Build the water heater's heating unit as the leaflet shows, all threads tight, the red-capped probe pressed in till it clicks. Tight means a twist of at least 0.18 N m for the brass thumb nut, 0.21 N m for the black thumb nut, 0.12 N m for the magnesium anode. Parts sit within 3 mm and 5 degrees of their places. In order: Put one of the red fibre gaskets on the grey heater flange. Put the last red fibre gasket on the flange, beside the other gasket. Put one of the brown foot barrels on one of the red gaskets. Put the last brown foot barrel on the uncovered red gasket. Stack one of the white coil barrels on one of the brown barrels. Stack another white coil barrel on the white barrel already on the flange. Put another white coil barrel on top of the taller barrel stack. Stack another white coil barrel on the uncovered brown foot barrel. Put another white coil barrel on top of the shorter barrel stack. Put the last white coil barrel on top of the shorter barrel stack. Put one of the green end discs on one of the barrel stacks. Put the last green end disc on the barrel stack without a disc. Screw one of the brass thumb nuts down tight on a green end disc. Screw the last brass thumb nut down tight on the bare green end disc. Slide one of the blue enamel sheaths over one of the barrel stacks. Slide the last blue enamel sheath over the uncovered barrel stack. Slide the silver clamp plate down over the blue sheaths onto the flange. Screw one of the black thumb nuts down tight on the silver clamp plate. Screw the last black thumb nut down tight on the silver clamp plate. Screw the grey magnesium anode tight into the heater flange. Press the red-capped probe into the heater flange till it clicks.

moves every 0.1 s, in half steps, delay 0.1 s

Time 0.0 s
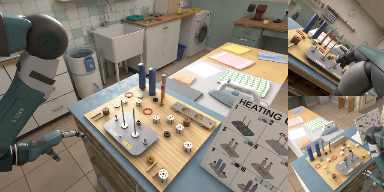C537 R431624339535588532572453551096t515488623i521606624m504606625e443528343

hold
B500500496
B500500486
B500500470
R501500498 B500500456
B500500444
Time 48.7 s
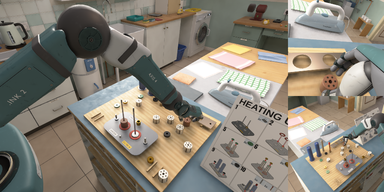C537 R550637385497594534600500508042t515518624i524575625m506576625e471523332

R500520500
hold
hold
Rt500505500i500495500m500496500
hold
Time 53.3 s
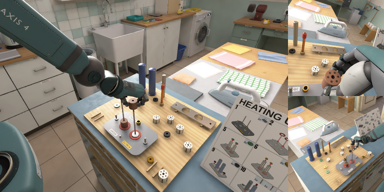C537 R489595366493594534598500521026t515526624i524567625m506567625e417482303

R500506502
R500506502
R500504500
R500504498
R500504498
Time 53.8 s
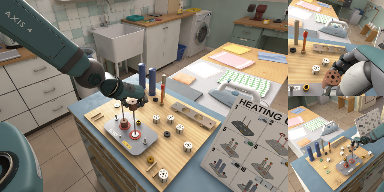C537 R488597366493594533598500521026t515526624i524567625m506567625e419482304

hold
hold
hold
R500526500
R500554500
R502574500
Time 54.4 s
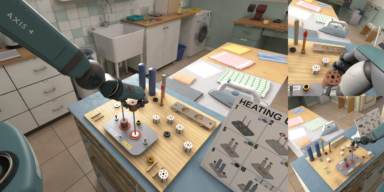C537 R488599366493594533598500521026t515526624i524567625m506567625e420482306

R500582500
R498586500
R500586500
R500584500t503513497
R500578498
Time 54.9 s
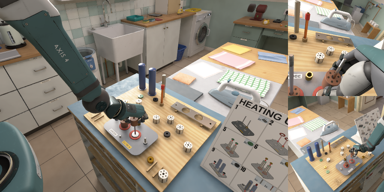C537 R489620366492594533598500521026t515526624i524567625m506567625e438490319

R500560498
R500540500t502510498i499494499m500497499
R500520500t500503500i500498500m500499500
R500508500t499499500i500501500m500501500
Rt500497500i500503500m500503500
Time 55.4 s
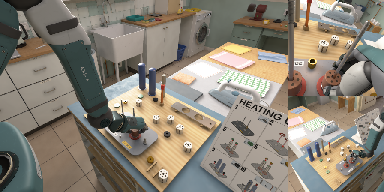C537 R489634366493594533598500521027t515526624i524568626m506567625e450500328

Rt500495500i500505500m500505500
Rt500495500i500505500m500506500
R500500498t500497500m500503500
hold
hold
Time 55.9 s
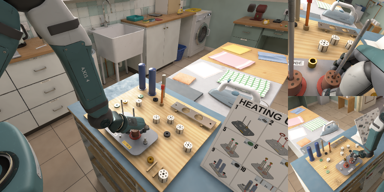C537 R489634366493594533598500521039t515520625i524574626m506574625e450500328

R504474491500504500500t500498500i500501500m500502500
R514450479500508500500
R539450468500512500500
R567468471500516500500
R588484501500512500500
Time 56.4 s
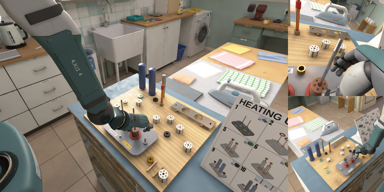C537 R494626361495594534599500515042t515518625i524575626m506575625e446495322

R592490535
R589494557500498500500
R582498566
R578506569500496498500
R571514569500494498500
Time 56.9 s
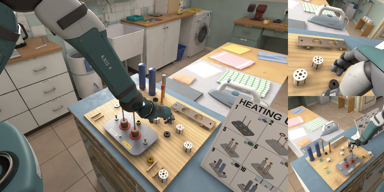C537 R517625373495594534599501513042t515518625i524575626m506576625e452499324

R555520559
R536520544500496498500
R517514523
hold
hold
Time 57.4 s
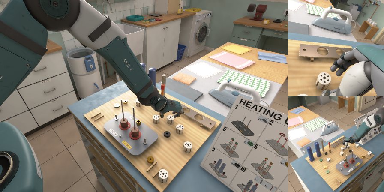C537 R527629385494594533599500516042t515518625i524575626m506576625e459509330

hold
R511510513
R520524526500498500500
R520538526
R513544516
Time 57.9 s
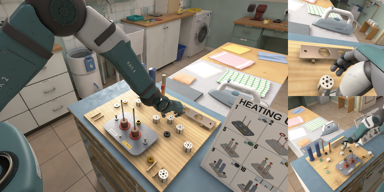C537 R530632388494594534599500517042t515518625i524575626m506576625e461512332

R505542505
R502534500
R500518500
R500506500
hold
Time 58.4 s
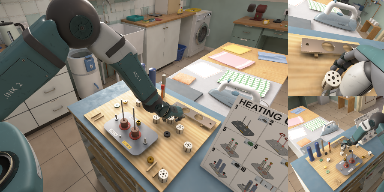C537 R531640389494594534599500517042t515518625i524575626m506576625e466519336

Rt501506500i499493500m500495500
hold
Rt500506500i500493500m500495500
Rt500505500i500493500m500495500
Rt500505500i500493500m500495500
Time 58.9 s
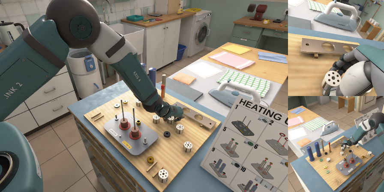C537 R531640389494594534599500517030t515524625i524568626m506570625e466519336

Rt500499500i500499499m500495500
Rm500498500
Rt501508498i499494498m500499499
Rt501514497i499491499m500498499
hold
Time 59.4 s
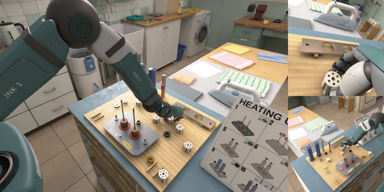C537 R531640389494594534599500517027t515524625i524565625m506567625e466519336

Rm500497499
Rm500496499
hold
hold
R495478497t502513497
R485454494m500496498
